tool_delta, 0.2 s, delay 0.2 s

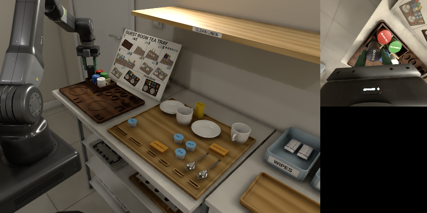R -361 497 1193, 0 100 0, 100 0 -2, 41. Base. Camera 1459, 2 52 85, 100 -4 0

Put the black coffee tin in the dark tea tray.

R501500534501500501490 B500500500
